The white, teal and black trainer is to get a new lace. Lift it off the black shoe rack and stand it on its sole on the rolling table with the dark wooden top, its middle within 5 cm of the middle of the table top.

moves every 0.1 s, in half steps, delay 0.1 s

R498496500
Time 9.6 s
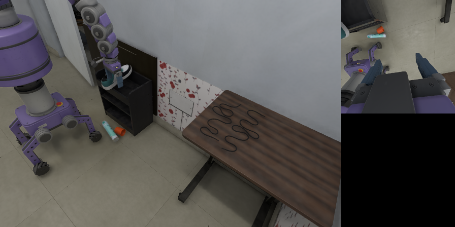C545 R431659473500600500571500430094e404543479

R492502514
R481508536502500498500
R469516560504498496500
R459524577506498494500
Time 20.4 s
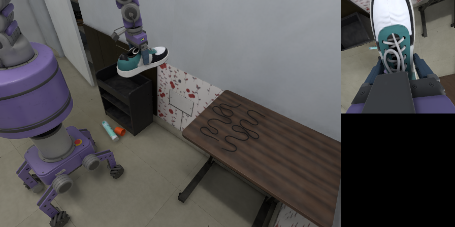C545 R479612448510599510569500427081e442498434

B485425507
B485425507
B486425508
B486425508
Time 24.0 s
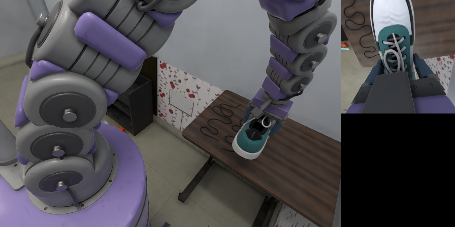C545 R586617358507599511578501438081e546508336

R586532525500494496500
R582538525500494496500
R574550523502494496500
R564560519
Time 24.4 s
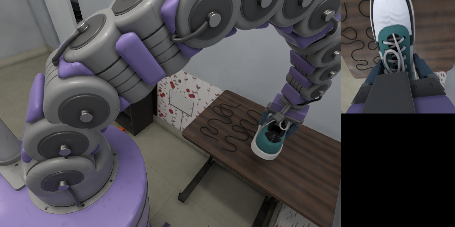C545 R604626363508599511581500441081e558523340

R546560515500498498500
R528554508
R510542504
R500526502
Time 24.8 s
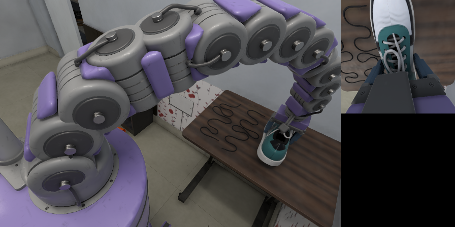C545 R611639365508599511581500442081e564537343

R498510502
R498500500
hold
hold
R496496500
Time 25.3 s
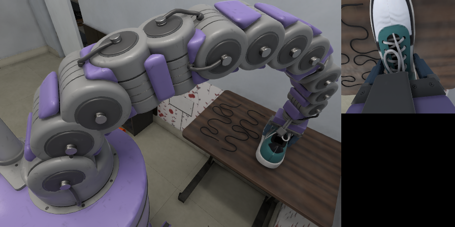C545 R611641366508599511581500442081e564539343

R496498500
R494502500
R496506500
R496506500
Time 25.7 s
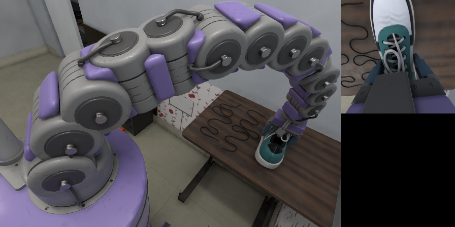C545 R611643366508599511581500442081e564540343

R498506500
R498504500
R498506498
R498494500
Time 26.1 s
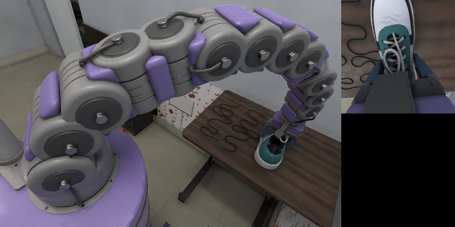C545 R611645366509599511582499442081e565541343

hold
R498494500
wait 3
R496496498
R496500498500500500513
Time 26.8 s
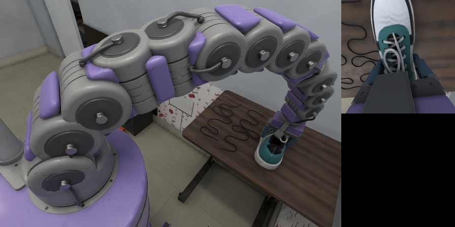C545 R611644366508599511582500442081e565541343

hold
R498498500
hold
R498492500
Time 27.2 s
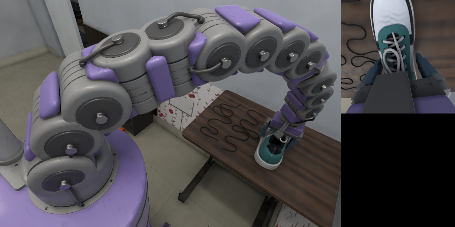C545 R611645366508599511582500442094e565541343

R496474498
R496450496
R490428490
R486418482
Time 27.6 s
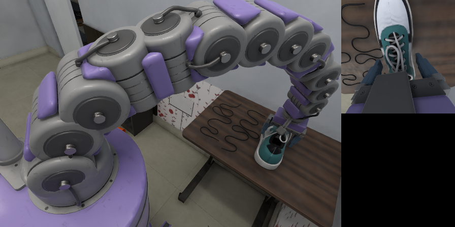C545 R610636365508599511581500442094e563534342

R480412472
R477420464
R475434462
R477454468
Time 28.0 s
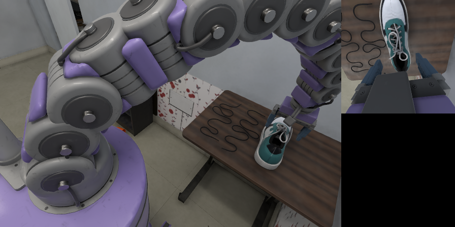C545 R605620358508599511582500442094e558518336

R486472480
hold
hold
hold
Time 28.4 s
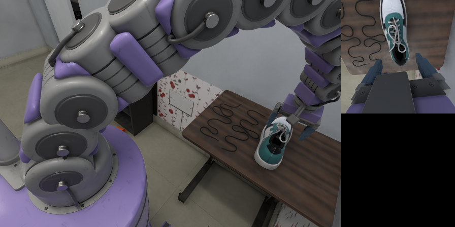C545 R604617355508599511582500442094e556515334

hold
hold
hold
hold
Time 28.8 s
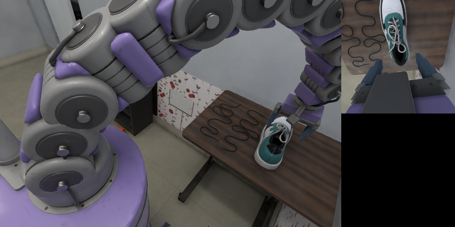C545 R604617355508599511582500442094e556515334

hold
hold
hold
hold
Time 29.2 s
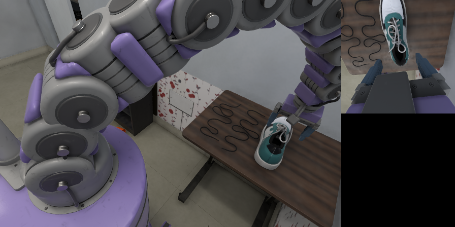C545 R604617355508599511581500442094e556515334

done
